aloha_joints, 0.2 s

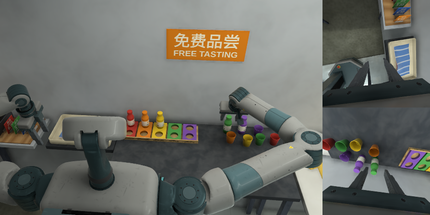R joints 106 67 -107 106 -105 63 -137, 677 -444 136, 50 0 -87, 0 100 0, 60. L joints 98 79 -78 133 96 -97 -36, 437 399 189, 18 0 -98, 98 -1 18, 59. Torso joints 622. Base. Camera -409 -211 1076, 77 7 -63, 8 -100 -1
[1.713, 1.375, -1.365, 2.328, 1.682, -1.698, -0.623, 0.46, 1.845, 1.175, -1.863, 1.846, -1.824, 1.100, -2.393, 0.47, 0.622, 0.000, 0.000, 0.000]

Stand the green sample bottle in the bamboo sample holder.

[1.713, 1.375, -1.365, 2.328, 1.682, -1.698, -0.623, 0.46, 1.788, 1.153, -1.874, 1.785, -1.851, 1.036, -2.409, 0.47, 0.622, 0.000, 0.000, 0.000]
